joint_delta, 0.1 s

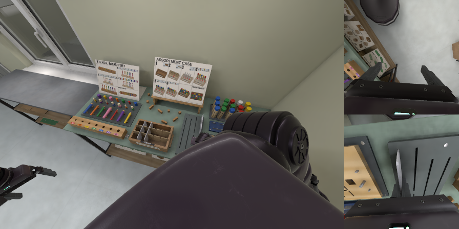R joints -47 18 10 109 -6 -55 69, 225 -387 848, 16 -25 -96, 83 56 -1, 2. L joints 95 54 -113 86 -71 4 122, 510 343 1067, 0 0 -100, 0 100 0, 110. Torso joints 931. Base. Head -41 54. Camera 109 -47 1632, 44 -38 -81, -65 -76 0

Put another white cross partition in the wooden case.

R487499512527484486511498 B500500500
